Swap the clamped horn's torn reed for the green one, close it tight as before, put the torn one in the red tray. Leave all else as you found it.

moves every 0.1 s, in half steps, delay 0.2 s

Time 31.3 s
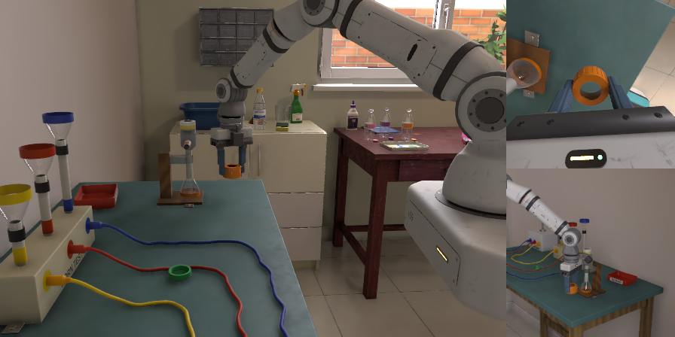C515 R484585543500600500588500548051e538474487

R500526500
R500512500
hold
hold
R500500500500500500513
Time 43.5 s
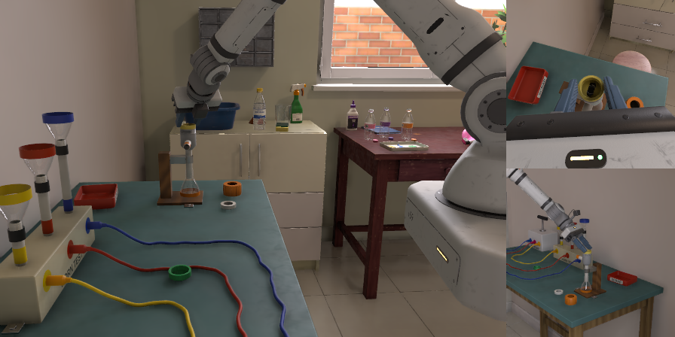C515 R454544532465567566588500547040e539447457

R410494490500484500500
R392500486501482502500
R386512482501480502500
R388530483500480500500
R394548486500480500500
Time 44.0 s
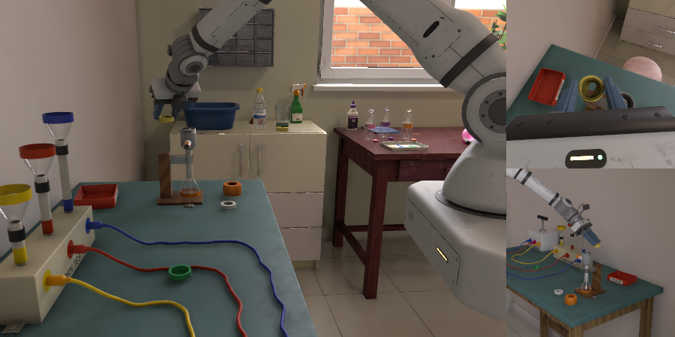C515 R437539529459567562583500555040e533452456

R400562485501478502500
R409574486501478502500
R416580488501478502500
R420586488501474502500
R425588488501472502500
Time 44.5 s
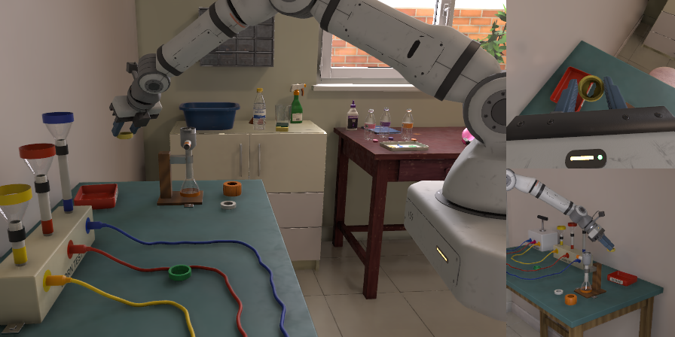C515 R414550525450567554573500568040e519472459

R432590490500480500500
R441590493500490500500
R461578494
R480558499501496502500
R494528500
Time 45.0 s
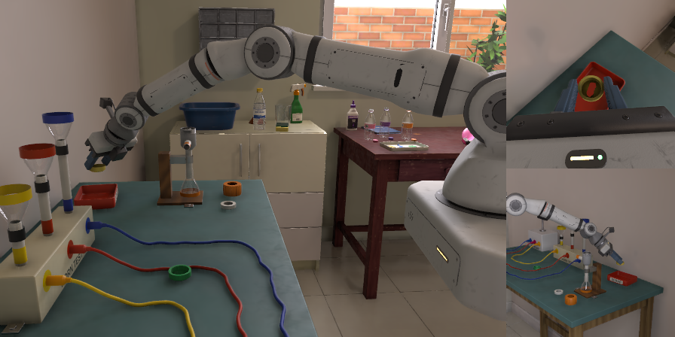C515 R394573521440567544559500581040e509501461

hold
hold
hold
hold
hold
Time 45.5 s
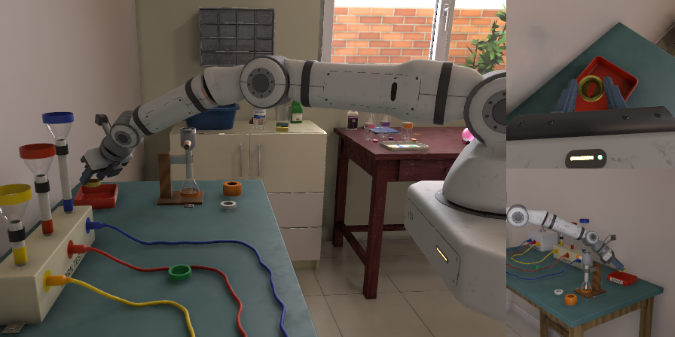C515 R391581521439567543558500582040e508511461

R501518497
R502538495
R502552495
R501546497
R502536499
R500526500
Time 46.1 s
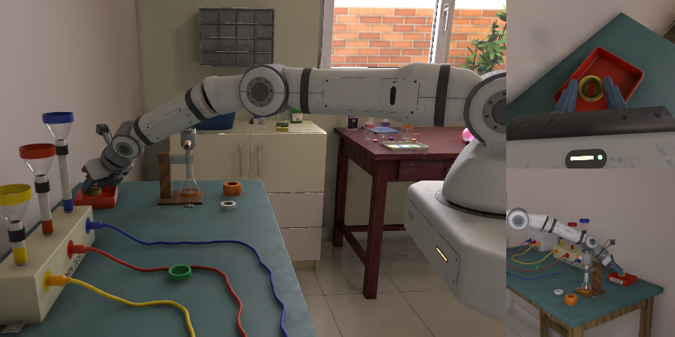C515 R391588520439567543558500582040e508515461

hold
R502504499
hold
hold
R500500500
